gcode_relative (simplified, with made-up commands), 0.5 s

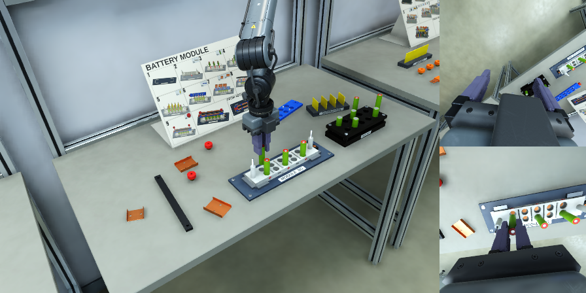R 384 -514 106, 1 1 -100, -78 62 0, 17. L 318 -39 348, 0 0 -100, 0 -100 0, 94. Base. Camera 1215 -317 747, -75 -30 -59, -31 95 -8

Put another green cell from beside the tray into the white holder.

T1 G91 G1 X0.3 Y0.3 Z-14.3 A0.0 B0.0 C0.0 S0.0
